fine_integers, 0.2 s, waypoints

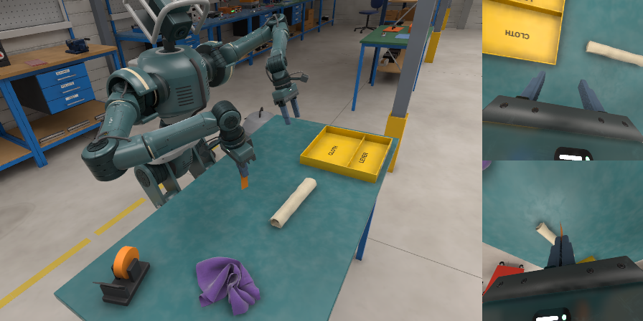R 437 -182 192, 3 27 -96, -91 40 8, 2. L 422 198 209, 35 -2 -94, -5 -100 0, 65. Base. Camera 846 -793 693, -48 70 -53, 84 54 -5
43744,-18220,19174,-15992,24795,3155,156,42170,19839,20909,30774,-820,5566,6500,0,0,0

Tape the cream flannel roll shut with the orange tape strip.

46373,-8440,17364,-18589,23127,2494,325,39511,25864,21183,31268,-818,2466,5500,53,44,-2
